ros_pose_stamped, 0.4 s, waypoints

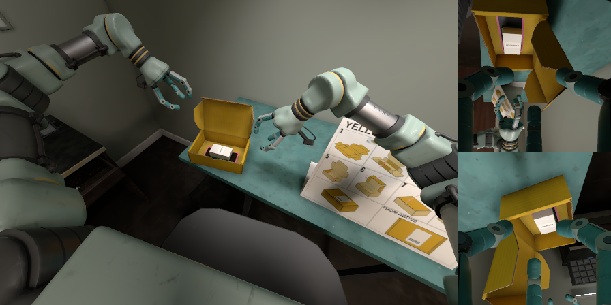R 511 22 168, 7 51 -86, -66 67 34, 55, tips 0 -35 147, 31 18 146, -31 17 147. L 544 342 248, 15 -55 -82, 82 53 -21, 54, tips 0 35 146, 30 -17 146, -30 -18 147. Base. Head 17 49. Camera 100 24 543, 63 19 -75, 30 -96 0
right_pose: {position: {x: 0.5113, y: 0.0217, z: 0.1681}, orientation: {x: -0.330, y: 0.906, z: 0.234, w: 0.124}}
right_gripper: {position: 0.0546}
right_thumb: {thumb_x: 0.0000, thumb_y: -0.0354, thumb_z: 0.1468}
right_index: {index_x: 0.0308, index_y: 0.0177, index_z: 0.1464}
right_middle: {middle_x: -0.0305, middle_y: 0.0171, middle_z: 0.1467}
left_pose: {position: {x: 0.5441, y: 0.3422, z: 0.2481}, orientation: {x: 0.429, y: 0.852, z: -0.224, w: 0.202}}
left_gripper: {position: 0.0537}
left_thumb: {thumb_x: 0.0000, thumb_y: 0.0350, thumb_z: 0.1463}
left_index: {index_x: 0.0303, index_y: -0.0172, index_z: 0.1464}
left_middle: {middle_x: -0.0299, middle_y: -0.0177, middle_z: 0.1467}
base: {forward: 0.0000, left: 0.0000, turn_left: 0.000}
head: {pan: 0.300, tilt: 0.851}

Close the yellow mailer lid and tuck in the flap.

right_pose: {position: {x: 0.6050, y: 0.0362, z: 0.1741}, orientation: {x: -0.145, y: 0.935, z: 0.325, w: 0.004}}
right_gripper: {position: 0.0542}
right_thumb: {thumb_x: 0.0000, thumb_y: -0.0348, thumb_z: 0.1460}
right_index: {index_x: 0.0306, index_y: 0.0176, index_z: 0.1464}
right_middle: {middle_x: -0.0306, middle_y: 0.0172, middle_z: 0.1466}
left_pose: {position: {x: 0.6060, y: 0.3541, z: 0.1892}, orientation: {x: 0.177, y: 0.937, z: -0.279, w: 0.110}}
left_gripper: {position: 0.0543}
left_thumb: {thumb_x: 0.0000, thumb_y: 0.0349, thumb_z: 0.1462}
left_index: {index_x: 0.0299, index_y: -0.0170, index_z: 0.1458}
left_middle: {middle_x: -0.0301, middle_y: -0.0178, middle_z: 0.1467}
base: {forward: -0.0002, left: -0.0001, turn_left: 0.000}
